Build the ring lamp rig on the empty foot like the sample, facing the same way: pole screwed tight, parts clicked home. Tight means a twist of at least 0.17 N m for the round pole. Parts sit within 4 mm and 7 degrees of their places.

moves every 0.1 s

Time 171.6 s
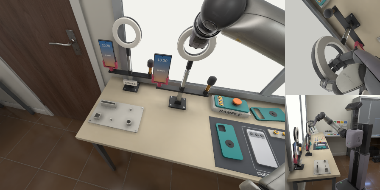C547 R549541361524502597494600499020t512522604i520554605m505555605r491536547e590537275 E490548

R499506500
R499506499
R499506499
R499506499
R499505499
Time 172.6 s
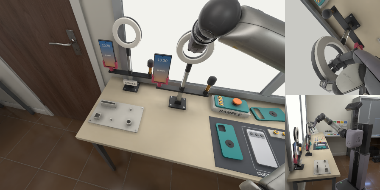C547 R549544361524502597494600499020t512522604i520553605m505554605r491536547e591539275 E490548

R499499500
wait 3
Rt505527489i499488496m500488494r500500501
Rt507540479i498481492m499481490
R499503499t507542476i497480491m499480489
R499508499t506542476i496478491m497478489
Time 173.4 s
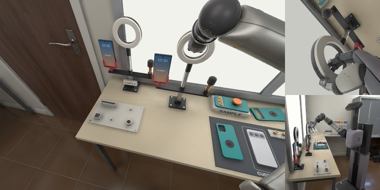C547 R548544361524502597494600500018t514523604i521553605m508553604r491536547e591539275 E490548

R500512499
R499515500t507543475r500500499
R498516501i502482492m499482490
R498516501
hold
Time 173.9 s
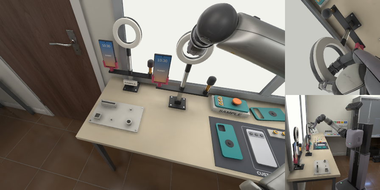C547 R549546362524500597494600502018t512517605i516547603m504548604r491536547e592540276 E490548

R499513501
hold
R499511501
R499506501
R499500501
R499496501
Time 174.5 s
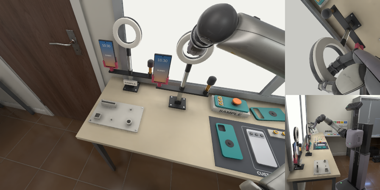C547 R549546362524500597494600501018t512517605i517546603m504547603r491536547e592540276 E490548

R498493500
Rt507547475i500483491m500483489
R498496500t507545476i500480490m500480488
Rt506543477i499478489m500479487
hold
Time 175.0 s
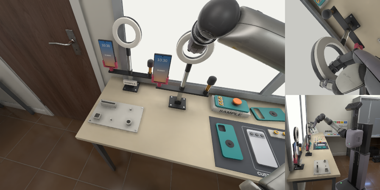C547 R548545361524502597494600499017t512521604i517551605m505551605r491536547e591539275 E490548

hold
R499498499t502524492i498488495m500488494
Rt499500500i498499500m500499500
Rt500499500i499501500m500501500
Rt500497500i499502500m499502500
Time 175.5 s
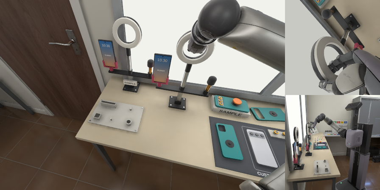C547 R548545361524502597494600499022t512519605i518553605m505554605r491536547e591539275 E490548

Rt500497499i499503499m499503499
Rt500493500i500507500m500507500r500499502
Rt500490500i501516500m500515500r500498505
Rt500493500i502513500m501512500r500498507
Ri502507500m501506500
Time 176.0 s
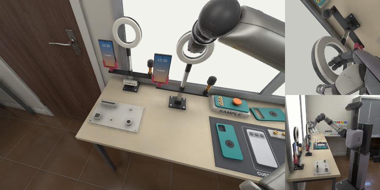C547 R549545361524502597494600499045t512510604i519568605m505568605r491534552e591539275 E490548

Rt501500500r500500504
hold
hold
R498499494r500500501
R496499486
R493498474
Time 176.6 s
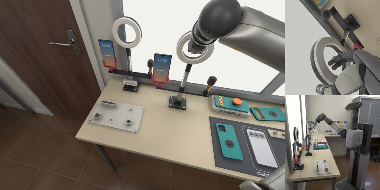C547 R548545360524502597494600499045t513511604i520568605m505568605r491534555e592539275 E490548

R490496464e508508494
R488494458e508508494
R488491456e507507495
R489490460e504503496
R491491465500500500500
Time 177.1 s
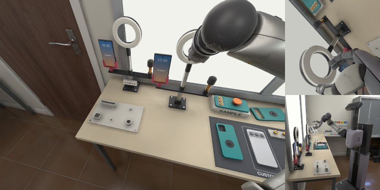C547 R544542343524502597494600499045t513511604i520568605m505568605r491534555e594541272 E490548

R493493475
hold
hold
hold
hold
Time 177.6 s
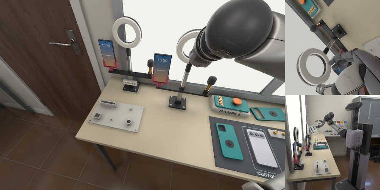C547 R543540337524502597494600499045t513511604i520568605m505568605r491534555e595541271 E490548

hold
hold
R498499500
hold
hold
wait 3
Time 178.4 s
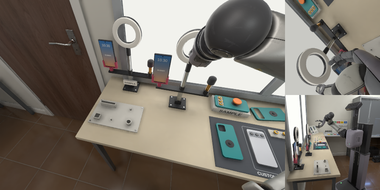C547 R542540337524502597494600499045t513511604i520568605m505568605r491534555e595541271 E490548

hold
hold
hold
hold
hold
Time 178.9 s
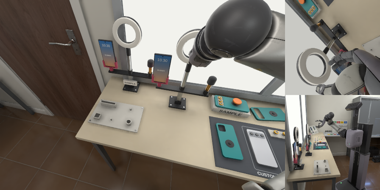C547 R542540337524502597494600499045t513511604i520568605m505568605r491534555e595541271 E490548

done
